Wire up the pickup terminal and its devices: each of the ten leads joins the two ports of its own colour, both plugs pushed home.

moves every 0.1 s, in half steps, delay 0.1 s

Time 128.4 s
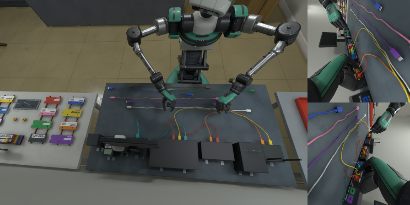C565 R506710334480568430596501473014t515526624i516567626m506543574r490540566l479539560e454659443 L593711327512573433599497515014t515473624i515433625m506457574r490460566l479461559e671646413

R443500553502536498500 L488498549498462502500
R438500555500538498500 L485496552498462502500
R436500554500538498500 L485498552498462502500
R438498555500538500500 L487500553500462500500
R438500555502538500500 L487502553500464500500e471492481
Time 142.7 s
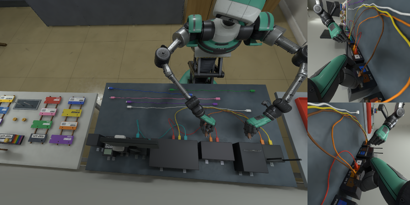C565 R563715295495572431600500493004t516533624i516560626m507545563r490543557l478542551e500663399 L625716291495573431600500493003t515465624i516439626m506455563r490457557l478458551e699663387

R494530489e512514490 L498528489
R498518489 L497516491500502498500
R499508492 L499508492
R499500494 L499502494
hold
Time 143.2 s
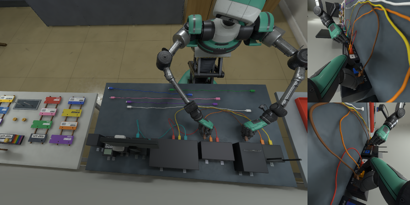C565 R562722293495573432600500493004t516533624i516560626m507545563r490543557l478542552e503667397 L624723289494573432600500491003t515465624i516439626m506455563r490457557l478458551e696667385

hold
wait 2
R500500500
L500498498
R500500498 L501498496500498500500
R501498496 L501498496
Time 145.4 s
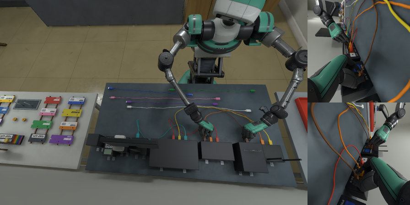C565 R562722290495573432600501494003t516534623i518559625m507545562r490543556l478542551e505668395 L624723286495573432600499492002t516465624i515440626m507455562r490457556l478458551e694668384

R494502485503500507500t502529487i503470485 L505502485503500492500i506532484
R495498483509500506500 L505502483509500493500m500499500
R495496481514500502500 L505500481515498496500
R495498481514500500500 L505500483514498498500
R495504483500502502500 L505504485500498498500
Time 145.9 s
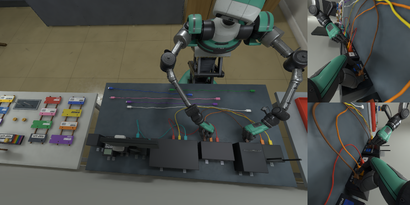C565 R562721289494578437600504495002t516534623i517559625m507545562r490543556l478542551e508668393 L624722285498578437600496491002t517463624i516439626m507455563r490457556l478458551e690667382

R494510487483502503500 L506510487484498499500
R494514487477502502500 L506512487478498500500
R494512487482500501500 L506512487482500501500t501471486i506534483
R494506485494500501500 L507508485494500501500
R495502483504502501500 L505504483504498499500
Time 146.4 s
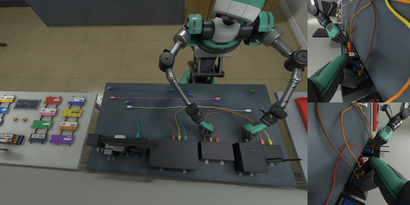C565 R562722289493570429600505495002t516535623i517559625m507545562r490543556l478542551e506669394 L624723285497571430599495491002t517463624i516439626m507455563r490457556l478458551e692668383

R495500483506502499500
hold
hold
hold
R495500481508502499500e516492490 L505500481510498500500
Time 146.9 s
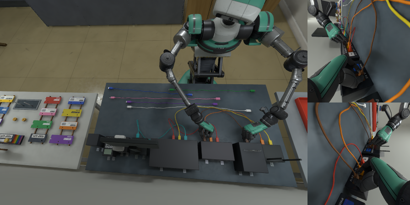C565 R562722289493573432600505495002t516535623i517559625m507545562r490543556l478542551e507669394 L624723285498573432600495491002t517463624i516439626m507455563r490457556l478458551e691668382

R497498479518502499500 L505496481518498499500
L505496481
R497502483502502500500 L505502483502498500500
R494508485488502502500 L505506485488498500500
R494512485479502503500 L506510487480498501500e519502509
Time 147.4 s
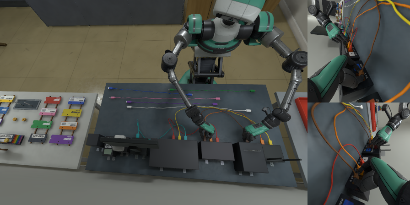C565 R562721289493578438600504494002t517535623i517559625m507545562r490543556l478542551e510667392 L624722284498578438600496491002t517463624i516439626m507455563r490457556l478458551e688667381

R494514485482500501500 L506512487480498501500t499471486e519502509
R494510485488500500500 L505508485488498500500
R493508483496502499500 L505506485498498500500
R495502483504502501500 L505502485504500501500
L504502487504500501500
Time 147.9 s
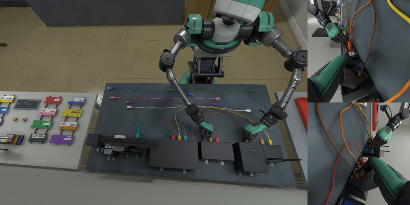C565 R562722289493572431600504494002t518535623i517559625m507545562r490543556l478542551e507668394 L624723284498572430600495492002t515463624i516439626m507455563r490457556l478458551e691667382

L504502487502498500500
R495502483
hold
hold
R493498481508502499500
R493496479518502499500
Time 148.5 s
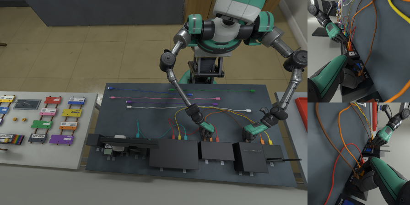C565 R562722289493573432600505494002t518535623i517559625m507545562r490543556l478542551e508668393 L624723284497573432600496492002t515464624i516439626m507455563r490457556l478458551e691668382

R493496479
R493500481502502500500
R490506484488500502500
R490510484480500501500
R492510485480502501500
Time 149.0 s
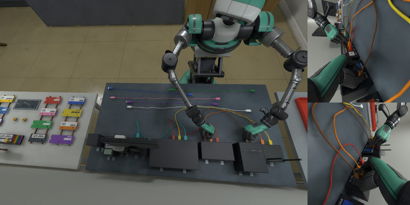C565 R562721288493577437600505495002t519535623i517559625m507545562r490543556l478542551e510668392 L624723284497573432600496492002t515464624i516439626m507455563r490457556l478458551e691668382

R494510487486502502500
R494504487496502501500
R494502485504502501500
hold
R494502485502500500500t501528487i505469484l500500499
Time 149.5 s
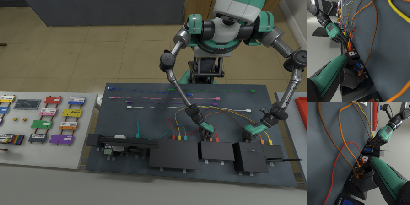C565 R562722288492572431600505494002t518535623i517559625m507545562r490543556l478542551e508669393 L624723284497573432600496492002t515464624i516440626m507455563r490457556l478458551e691668382

hold
hold
L504502487
L505502485
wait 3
R494504487t501522491i503476489 Lt501478491i505527488
Rt500508498i501492498 Lt500492497i501510497
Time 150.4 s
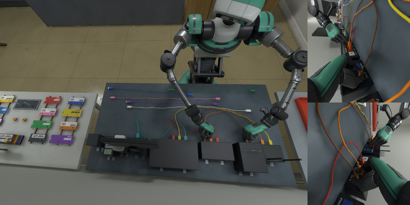C565 R562722288493573432600505495002t518535623i517559625m507545562r490543556l478542551e508669393 L624723284497573432600496491002t515464624i516439626m507455563r490457556l478458551e691668382

R496504489t500499500i499500500 L504502488t500501500i500499500
R497502493t499499500i499501500 L501502492t500501500
R501502496t499498500i499501500 L501502496t499502500i500499500
R502500502t499498500i500501499e498490502 L500502502t499502500i500499500
Rt500496500i500503500 L499498506t500506500i500495499m500501502r500501501l500501501
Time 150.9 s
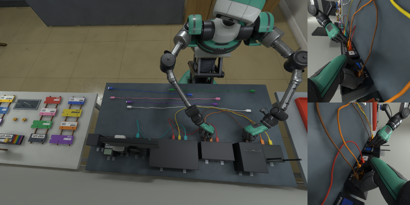C565 R562722287492573432600505494005t518533623i517561626m507545562r490543556l478542551e508669393 L624723283498573431600496492005t516466624i515437627m507455563r490457556l478458551e691667382

Ri500504499 Lm500499504r500502504l500500503
R501500504t500498500 Lt500504500i500498499m500501505l501502505
R501496506i499503500 L499496504m500501507r500501507l501501503
R502490511t500501500 L500490510i499502500m500502506l501503504
R503478519i499503501 L503476521m500500503r500500504
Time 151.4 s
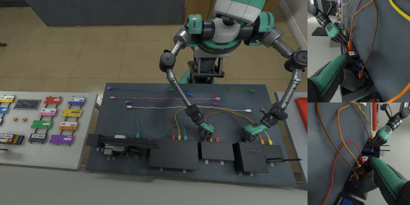C565 R562722288492573432600505494010t518529623i517564625m507545562r490543556l478542551e507667394 L624723284498573432600496492012t516471624i516433626m507456568r490459561l478460555e691667382

R501466529t499498500i500502500m500499504r500499502l500499501 L503464531t500502501i500499500m500500502r500500502l501501503
R501454541t498497501i500502500m500498507r500498506l501498505 L501456541i500499500m500500502r500500502
R502452547i499501500m500498508r500499504l501498504 L501454545e533454524
R502458539t498498501m500500506r500497505l501498506 L502460539t500501500l500499501e527462521
R502472527m500501505r500498504e483476517 L501470529
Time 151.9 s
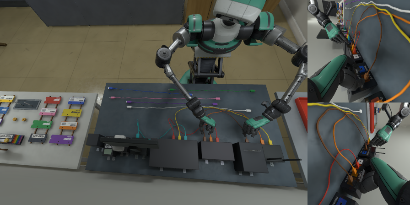C565 R563713296492572431600505494013t517527624i516567625m507543569r490541560l478540554e501661399 L625714292498573431600496492014t515473625i515433626m507456573r490459566l479462559e698659387

R502486512l501500504e492484509 L502486514m499500501
Rt499500500r500500502l501500502
Rm500500501r500500502
Rl500500501
Rr500501501 B499499500
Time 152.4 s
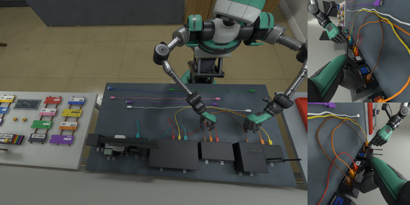C565 R563709299492573432600505494014t515526625i515568625m507544573r490539565l479539559e499657401 L625710296498573431600496492014t515474624i515433626m506457574r490459566l479461559e701656389

R500500502r500501501 B499493500
B499482500
B500469499
B499458499
B499448499
